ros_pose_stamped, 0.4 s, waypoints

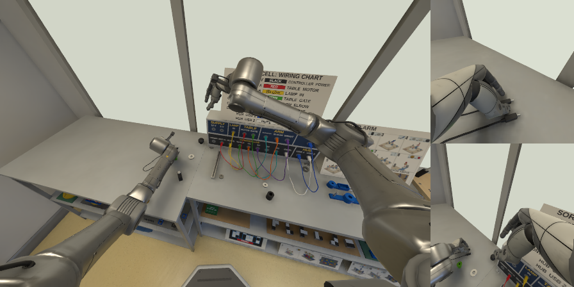R 695 10 1200, 13 44 -89, 97 14 21, 17, tips 15 27 134, 17 74 135, 6 47 80, -11 43 71. L 831 269 824, 42 -34 -84, -63 -77 0, 12, tips 15 -31 134, 16 -70 135, 7 -47 81, -11 -43 72. Base. Camera 140 -3 1500, 72 -2 -70, -3 -100 0
right_pose: {position: {x: 0.6948, y: 0.0097, z: 1.1996}, orientation: {x: -0.618, y: -0.749, z: -0.217, w: 0.096}}
right_gripper: {position: 0.0171}
right_thumb: {thumb_x: 0.0147, thumb_y: 0.0268, thumb_z: 0.1342}
right_index: {index_x: 0.0166, index_y: 0.0737, index_z: 0.1350}
right_middle: {middle_x: 0.0064, middle_y: 0.0465, middle_z: 0.0796}
right_ring: {ring_x: -0.0106, ring_y: 0.0433, ring_z: 0.0713}
left_pose: {position: {x: 0.8306, y: 0.2688, z: 0.8241}, orientation: {x: 0.904, y: -0.322, z: 0.266, w: 0.095}}
left_gripper: {position: 0.0116}
left_thumb: {thumb_x: 0.0153, thumb_y: -0.0307, thumb_z: 0.1345}
left_index: {index_x: 0.0163, index_y: -0.0699, index_z: 0.1352}
left_middle: {middle_x: 0.0072, middle_y: -0.0470, middle_z: 0.0807}
left_ring: {ring_x: -0.0108, ring_y: -0.0434, ring_z: 0.0716}
base: {forward: 0.0000, left: 0.0000, turn_left: 0.000}

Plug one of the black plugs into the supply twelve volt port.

right_pose: {position: {x: 0.6941, y: 0.0098, z: 1.2000}, orientation: {x: -0.618, y: -0.749, z: -0.217, w: 0.096}}
right_gripper: {position: 0.0167}
right_thumb: {thumb_x: 0.0144, thumb_y: 0.0275, thumb_z: 0.1341}
right_index: {index_x: 0.0164, index_y: 0.0734, index_z: 0.1350}
right_middle: {middle_x: 0.0062, middle_y: 0.0467, middle_z: 0.0798}
right_ring: {ring_x: -0.0106, ring_y: 0.0439, ring_z: 0.0712}
left_pose: {position: {x: 0.8320, y: 0.2679, z: 0.8122}, orientation: {x: 0.904, y: -0.322, z: 0.267, w: 0.095}}
left_thumb: {thumb_x: 0.0152, thumb_y: -0.0298, thumb_z: 0.1345}
left_index: {index_x: 0.0164, index_y: -0.0701, index_z: 0.1354}
left_middle: {middle_x: 0.0071, middle_y: -0.0469, middle_z: 0.0807}
left_ring: {ring_x: -0.0108, ring_y: -0.0434, ring_z: 0.0723}
base: {forward: 0.0000, left: 0.0001, turn_left: 0.000}
